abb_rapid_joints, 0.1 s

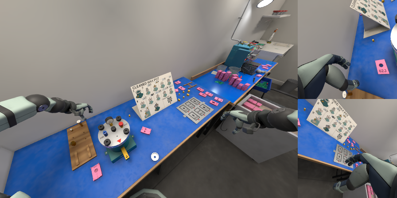R joints 171 77 27 120 65 -3 -61, 443 -363 1077, 0 -1 -100, 98 17 0, 65, tips 13 1 105, 20 78 106, 6 78 106, -8 34 56. L joints 156 64 10 101 35 -8 -61, 499 424 1004, -4 -6 -100, -100 5 4, 45, tips 13 -10 104, 20 -68 105, 5 -68 105, -8 -34 55. Torso joints 762. Base. Camera 136 7 1502, 74 6 -67, 8 -100 0
T_ROB_R: MoveAbsJ [170.8,77.0,27.1,119.6,65.3,-2.7,-61.3], vmax, fine, tool0;
T_ROB_R: g_MoveTo 64.5;
T_ROB_R: Set_thumb [12.6,0.8,104.5];
T_ROB_R: Set_index [20.0,77.9,105.7];
T_ROB_R: Set_middle [5.5,77.8,105.5];
T_ROB_R: Set_ring [-8.1,33.9,55.6];
T_ROB_L: MoveAbsJ [155.7,64.2,10.2,100.9,35.5,-8.0,-60.8], vmax, fine, tool0;
T_ROB_L: g_MoveTo 45.4;
T_ROB_L: Set_thumb [12.9,-10.4,104.3];
T_ROB_L: Set_index [19.8,-68.5,105.2];
T_ROB_L: Set_middle [5.0,-68.4,105.2];
T_ROB_L: Set_ring [-8.0,-33.9,55.0];
Set_torso [761.9];
Set_base [0.0,0.0,0.0];

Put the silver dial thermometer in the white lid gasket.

T_ROB_R: g_MoveTo 64.8;
T_ROB_R: Set_thumb [12.7,0.6,104.5];
T_ROB_R: Set_index [20.0,78.1,105.7];
T_ROB_R: Set_middle [5.5,78.0,105.5];
T_ROB_R: Set_ring [-7.9,33.7,55.0];
T_ROB_L: MoveAbsJ [152.2,63.5,10.8,101.2,37.1,2.5,-47.8], vmax, fine, tool0;
T_ROB_L: Set_thumb [13.0,-10.2,104.3];
T_ROB_L: Set_index [19.8,-68.6,105.2];
T_ROB_L: Set_middle [4.9,-68.2,105.1];
T_ROB_L: Set_ring [-8.0,-34.0,54.7];
